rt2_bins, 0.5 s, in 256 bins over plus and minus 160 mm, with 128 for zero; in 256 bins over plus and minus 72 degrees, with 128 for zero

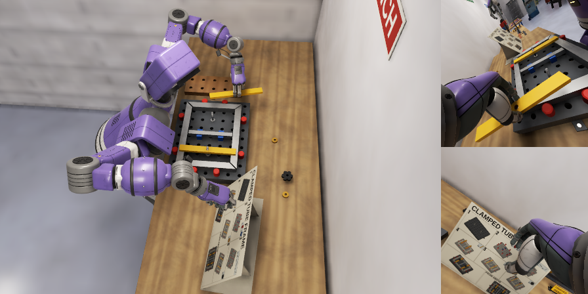R 350 -379 326, 0 0 -100, 100 0 0, 40, tips 15 19 124, 24 75 126, 7 75 126, -10 41 66. L 354 309 137, 2 -7 -100, -23 97 -7, 24, tips 15 -26 124, 23 -66 125, 6 -65 126, -10 -43 56. Base. Camera 447 -973 1529, -8 56 -82, 99 10 -2

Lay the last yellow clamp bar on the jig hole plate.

0 128 128 128 128 128 128 148 128 128 128 128 128 128 128 128 128 128 128 128 90 125 134 128 128 110 230 128 128 128 128 128 128 128 128 128 128 128 128 128 128 128
